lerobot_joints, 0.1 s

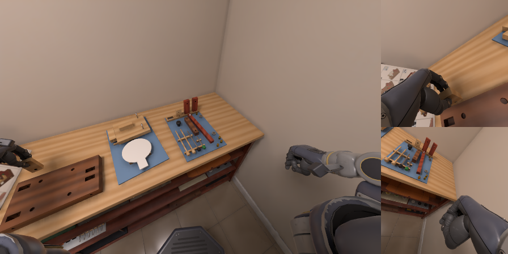R joints 107 42 -53 129 65 -105 -7, 303 -389 197, -1 0 -100, 100 1 -1, 0, tips 21 44 80, 17 48 124, 6 44 75, -10 40 66, -22 38 59. L joints 88 73 -71 61 68 -60 -3, 446 673 143, 1 0 -100, -88 -48 -1, 15, tips 16 -31 124, 23 -61 125, 6 -61 125, -10 -43 56, -22 -42 51. Torso joints 625. Base. Camera 112 -6 638, 70 -6 -72, -9 -100 0
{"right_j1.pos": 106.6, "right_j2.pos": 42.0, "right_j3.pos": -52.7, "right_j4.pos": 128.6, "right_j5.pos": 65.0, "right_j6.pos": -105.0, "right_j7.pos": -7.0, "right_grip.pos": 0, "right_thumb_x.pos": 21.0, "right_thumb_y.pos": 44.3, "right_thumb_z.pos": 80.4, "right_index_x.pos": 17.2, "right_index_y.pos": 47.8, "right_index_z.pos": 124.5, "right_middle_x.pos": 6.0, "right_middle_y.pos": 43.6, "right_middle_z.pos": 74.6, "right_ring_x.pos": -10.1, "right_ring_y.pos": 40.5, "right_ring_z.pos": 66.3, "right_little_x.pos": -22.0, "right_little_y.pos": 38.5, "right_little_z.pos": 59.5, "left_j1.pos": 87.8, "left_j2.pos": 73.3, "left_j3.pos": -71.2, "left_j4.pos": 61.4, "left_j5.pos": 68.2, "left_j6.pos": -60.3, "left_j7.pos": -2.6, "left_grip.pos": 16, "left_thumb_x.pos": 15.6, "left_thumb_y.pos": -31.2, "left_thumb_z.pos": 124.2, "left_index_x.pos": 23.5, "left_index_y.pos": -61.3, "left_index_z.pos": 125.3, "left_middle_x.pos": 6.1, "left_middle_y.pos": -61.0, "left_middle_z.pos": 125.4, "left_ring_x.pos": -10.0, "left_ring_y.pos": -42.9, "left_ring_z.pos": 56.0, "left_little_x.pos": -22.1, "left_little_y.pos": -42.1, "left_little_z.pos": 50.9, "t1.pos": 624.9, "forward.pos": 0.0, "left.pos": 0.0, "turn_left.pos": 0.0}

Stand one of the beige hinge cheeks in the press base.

{"right_j1.pos": 106.3, "right_j2.pos": 42.3, "right_j3.pos": -52.5, "right_j4.pos": 128.5, "right_j5.pos": 65.2, "right_j6.pos": -105.0, "right_j7.pos": -6.7, "right_grip.pos": 0, "right_thumb_x.pos": 21.0, "right_thumb_y.pos": 43.8, "right_thumb_z.pos": 80.5, "right_index_x.pos": 16.9, "right_index_y.pos": 47.5, "right_index_z.pos": 124.8, "right_middle_x.pos": 5.8, "right_middle_y.pos": 43.9, "right_middle_z.pos": 73.8, "right_ring_x.pos": -10.2, "right_ring_y.pos": 39.9, "right_ring_z.pos": 66.8, "right_little_x.pos": -22.0, "right_little_y.pos": 38.5, "right_little_z.pos": 59.4, "left_j1.pos": 91.0, "left_j2.pos": 72.2, "left_j3.pos": -69.3, "left_j4.pos": 54.6, "left_j5.pos": 75.7, "left_j6.pos": -60.2, "left_j7.pos": -19.7, "left_grip.pos": 0, "left_thumb_x.pos": 16.3, "left_thumb_y.pos": -47.6, "left_thumb_z.pos": 118.8, "left_index_x.pos": 22.7, "left_index_y.pos": -52.9, "left_index_z.pos": 123.0, "left_middle_x.pos": 6.1, "left_middle_y.pos": -52.6, "left_middle_z.pos": 122.3, "left_ring_x.pos": -10.2, "left_ring_y.pos": -42.3, "left_ring_z.pos": 55.9, "left_little_x.pos": -21.7, "left_little_y.pos": -42.1, "left_little_z.pos": 50.8, "t1.pos": 623.6, "forward.pos": -0.1, "left.pos": 0.0, "turn_left.pos": 0.0}
